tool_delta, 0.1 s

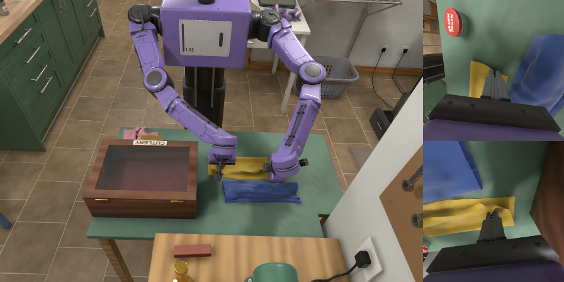R 70 903 709, 0 94 34, -100 0 -1, 2. L 262 904 687, 0 86 50, 0 50 -86, 3. Base. Camera 931, 3 73 68, 100 -4 0

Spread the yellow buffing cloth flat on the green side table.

R500500500500500500532 L500500500500500500521 B500500500
